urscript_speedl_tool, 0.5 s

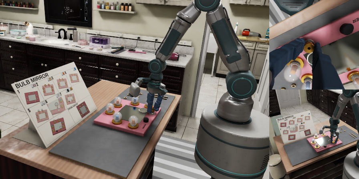R 118 549 1107, -6 100 -4, -88 -7 -46, 25. Base. Camera 609, 2 37 93, 100 -6 0

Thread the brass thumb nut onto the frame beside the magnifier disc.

speedl(in_tool([-0.024, -0.013, 0.000, 0.00, -0.14, 2.09]), a=5)
rq_move(212)
set_base([0.000, 0.000, 0.000])
